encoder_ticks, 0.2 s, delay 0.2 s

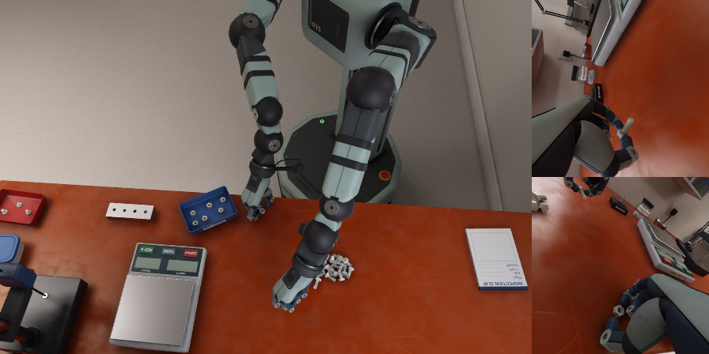R joints 92 -23 72 50 51 15 -24, 539 218 -3, -4 20 -98, 98 20 0, 12, tips 14 22 90, 14 56 91, 5 36 63, -8 34 56. L joints 119 19 -17 71 -11 -5 -35, 641 454 30, 6 35 -93, -98 18 0, 2, tips 16 -28 90, 16 -48 91, 5 -38 53, -9 -36 47. Torso joints 621. Camera 801 651 1006, -28 -43 -86, -78 63 -6
3100,1786,2865,2616,2626,2219,1779,12,14,22,90,14,56,91,5,36,63,-8,34,56,3400,2265,1855,2852,1927,1996,1653,2,16,-28,90,16,-48,91,5,-38,53,-9,-36,47,621

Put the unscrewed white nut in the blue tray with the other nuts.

3098,1786,2862,2610,2624,2214,1775,4,14,27,91,16,49,92,5,36,63,-8,34,56,3401,2264,1855,2853,1927,1996,1653,0,16,-35,87,16,-42,88,5,-38,53,-9,-35,47,620
